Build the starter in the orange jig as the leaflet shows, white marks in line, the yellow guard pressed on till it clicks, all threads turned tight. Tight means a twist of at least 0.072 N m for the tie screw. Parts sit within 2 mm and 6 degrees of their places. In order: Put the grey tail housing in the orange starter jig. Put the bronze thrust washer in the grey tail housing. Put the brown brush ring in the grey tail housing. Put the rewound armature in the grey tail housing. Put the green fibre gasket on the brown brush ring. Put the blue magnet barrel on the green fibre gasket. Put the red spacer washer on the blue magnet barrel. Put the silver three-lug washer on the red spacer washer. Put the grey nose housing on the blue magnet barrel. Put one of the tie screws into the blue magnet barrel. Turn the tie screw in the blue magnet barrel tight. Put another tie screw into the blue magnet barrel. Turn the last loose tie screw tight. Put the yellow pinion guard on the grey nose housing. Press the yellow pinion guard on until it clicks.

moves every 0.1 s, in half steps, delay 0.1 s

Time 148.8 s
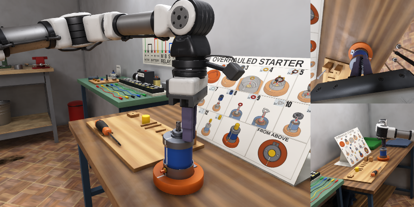C515 R519548351500600500464500407008e448487407

R500500500
hold
hold
R498500499500548500500
R495500496501596498500
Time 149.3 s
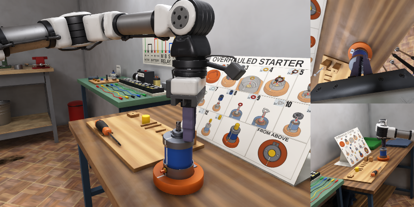C515 R519548351500600500465500406008e448488407

R494500495501624498500
R493500496501624498500
R491500498500624500500
R493500499500618500510
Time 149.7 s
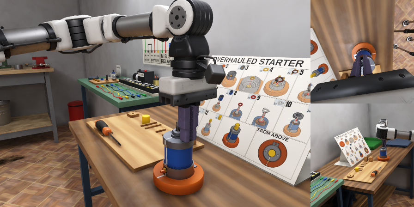C515 R518548350500600500404500473008e448491408

R494500500502580501506
R499500502500530500500
R502500501500462500500e500500500
R504500501500410500500
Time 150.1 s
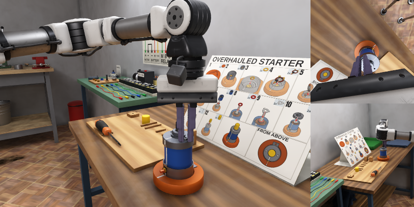C515 R517548350500600500400500506014e447492408

R507500501500380500500
R507500501499374502500
R505500504499374502500
R503500505499384502487
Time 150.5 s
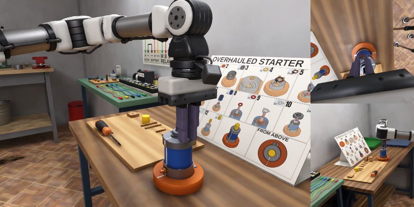C515 R518548351500600500427500432014e448489407

R503500505500420500500
R502500501500470500500
R500500497500538500500e502512501
R497500495500592500500
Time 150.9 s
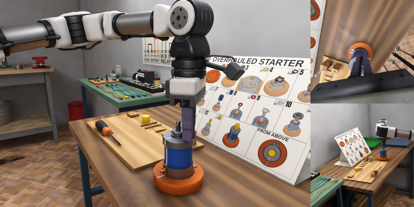C515 R519548351500600500462500408008e448488407

R495500496501620498500
R494500495501624498500
R494500498501624498500
R494498498500618500510
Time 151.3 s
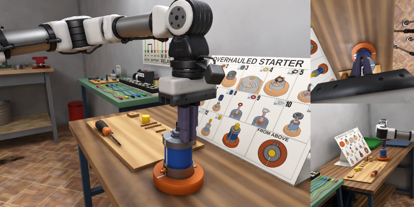C515 R518548350500600500404500473008e448491408

R496498499500580500505
R498498499500530500500
R502500501500462500500
R504502501499410502500
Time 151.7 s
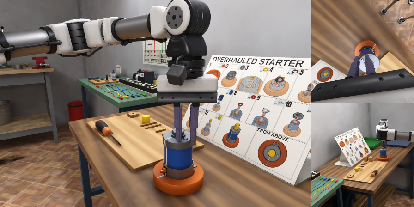C515 R517548350500600500400500506013e448492408

R506502502499380502500
R506500502499376502500e504490495
R505498504500374500500
R505500504500382500487
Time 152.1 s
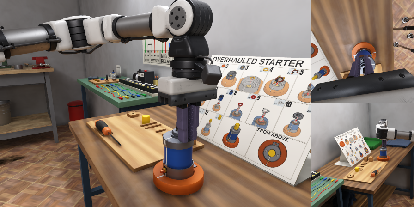C515 R518548351500600500434500425013e448489407

R502500504500420500500
R502500501500470500500
R498500499500538500500
R498500496500590500500
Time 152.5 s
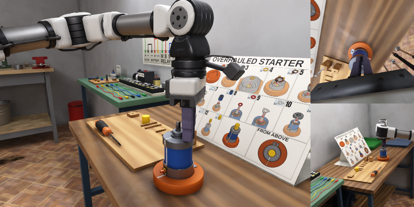C515 R519548351500600500462500408008e448488407

R495500496500620500500
R495500496501626498500
R494500498501626498500
R493498499501618498510
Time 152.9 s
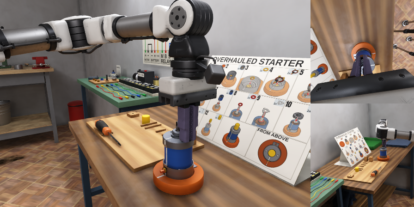C515 R518548350500600500403500474008e448491408

R496498499500580500505
R499498502500530500500
R503498500500462500500
R504500501500408500500e503496497
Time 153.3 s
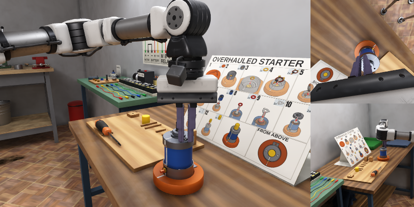C515 R517548350500600500400500506017e448491408

R507502501499380502500
R506502502499374502500
R505498504499374502500
R503498505500382500487
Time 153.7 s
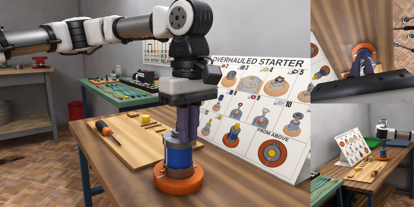C515 R518548351500600500427500432013e448489407

R503500505500420500500
R502500501500470500500
R498500499500538500500
R498500496500592500500
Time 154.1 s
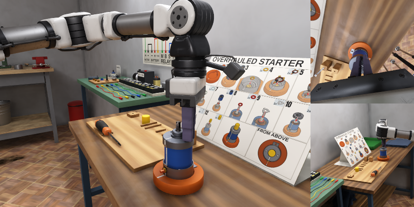C515 R519548351500600500462500407008e448488407

R495500496501620498500
R495500496501624498500
R494500498500624500500
R493500499500618500510
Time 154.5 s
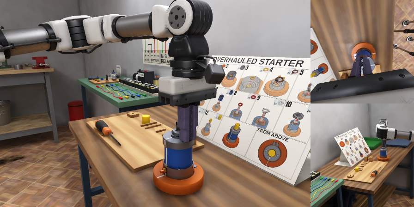C515 R518548350500600500407500463008e448491408

R496500499500580500505
R499500502500530500500
R503500500500462500500
R504500501500410500500e501496498
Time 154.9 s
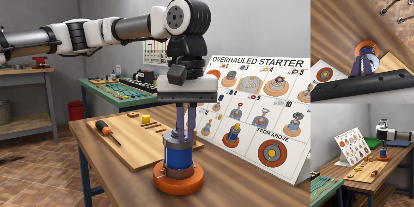C515 R517548350500600500400500506017e448492408

R507500501499382502500
R507500504499376502500
R505500504499374502500
R503500505500382500487
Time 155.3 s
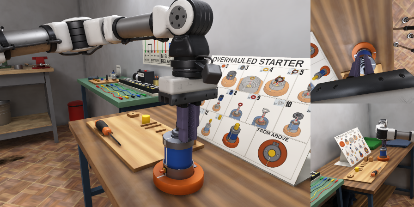C515 R518548351500600500434500425013e448489407

R502500504500420500500
R503500503500462500500
R502500501
hold
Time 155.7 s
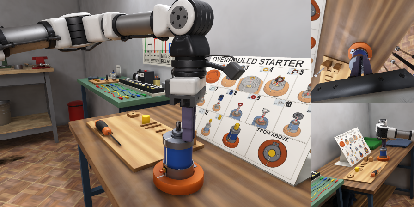C515 R519548351500600500466500406008e448488407

hold
R498500499500548500500
R498500496501596498500
R495500496501622498500
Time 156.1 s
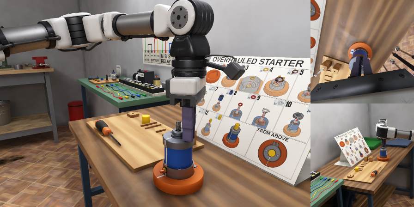C515 R519548351500600500448500415008e448489407

R495500496501624498500
R494500498500626500500
R493500499501618498510
R494500500501580498505
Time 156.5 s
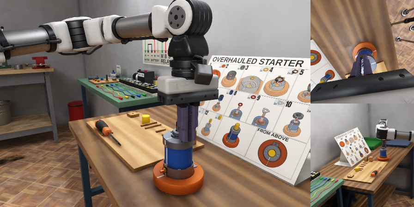C515 R517548350500600500400500493008e448492408

R497500500500530500500
R503500500500462503500
R506500500499410502500e503494497
R507500501500380500500
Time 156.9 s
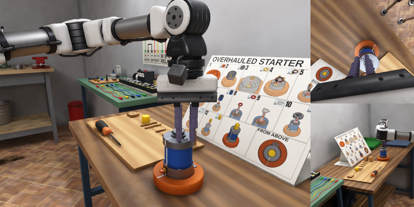C515 R517548350500600500401500490013e448491408

R505500504500374500500
R506500505499374502500
R505500504499382502487
R503500503500420500500
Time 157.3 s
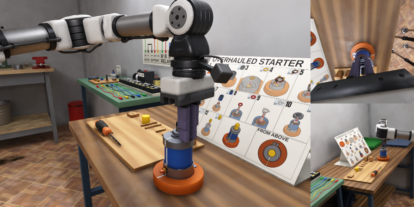C515 R519548351500600500443500418008e448488407

R502500501500470500500
R498500499500538500500
R498500496500592500500
R495500496501620498500
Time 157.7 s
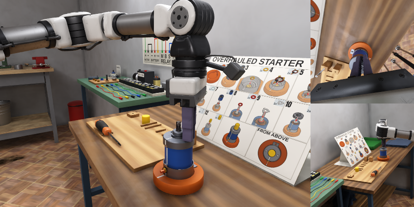C515 R519548351500600500448500415008e448488407

R495500496501624498500
R494500498500624500500e498520506
R494500498500618500510
R496500499500580500505
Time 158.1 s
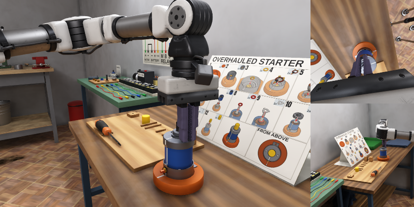C515 R517548350500600500400500493008e448492408

R497500500500530500500
R503500500500462500500
R504500501500410500500
R507500501499382502500
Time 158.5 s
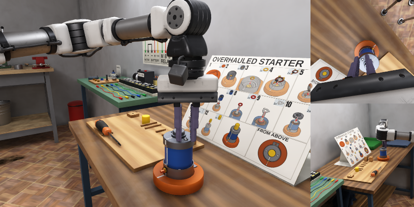C515 R518548350500600500402500480013e448491408

R506500502499376502500e503494497
R505500504499374502500
R503500505500382500487
R503500505500420500500
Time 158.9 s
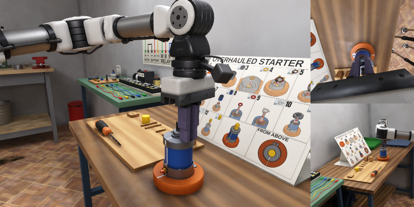C515 R519548351500600500451500413008e448489407

R500500503500462500500
R502500501
hold
hold
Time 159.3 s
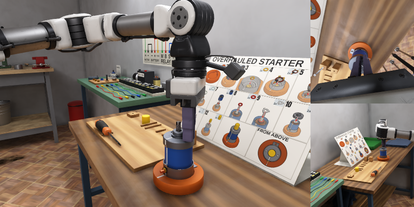C515 R519548351500600500466500406008e448488407

R498500499501548498500
R495500496501596498500
R494500495501622498500
R493500496500624500500
